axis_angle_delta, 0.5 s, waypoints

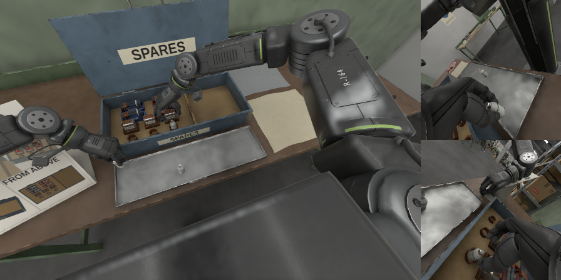R 519 -15 96, 3 0 -100, 1 100 1, 38, tips 13 14 105, 20 64 105, 5 65 105, -9 34 56, -18 33 50. L 415 186 73, 0 0 -100, 38 92 0, 11, tips 12 -26 104, 20 -49 106, 6 -50 105, -8 -35 48, -18 -35 43. Base. Head -20 58. Camera 119 -22 539, 49 -18 -85, -34 -94 0

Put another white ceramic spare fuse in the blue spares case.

right position: -7.2 0.5 3.2; rotation: 0.06 0.22 -0.97 3.6; gripper: 3.8; thumb: 0.0 0.0 0.0; index: 0.0 0.0 0.0; middle: 0.0 0.0 0.0; ring: 0.0 0.0 0.0; little: 0.1 0.0 0.0
left position: 3.1 -1.2 5.8; rotation: -0.01 0.01 1.00 7.7; gripper: 0.0; thumb: 0.2 -1.0 -0.2; index: -0.1 0.5 -0.2; middle: 0.0 0.5 -0.2; ring: 0.0 -0.1 -0.1; little: 0.0 0.0 0.0
base: 0.0 0.0 0.0
